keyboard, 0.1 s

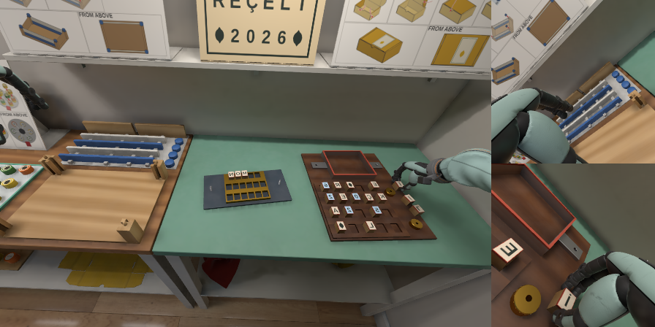R 509 478 406, 0 100 0, 3 0 100, 21, tips 12 22 105, 21 55 106, 6 56 106. L -353 180 273, -1 100 0, 13 0 -99, 81, tips 13 10 103, 18 -89 104, 3 -90 105. Base. Camera 509, 2 70 71, 100 -3 0

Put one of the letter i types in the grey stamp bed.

R> r1 x15 thumb 1 6 -2 index 0 -1 -2 middle 0 0 -2
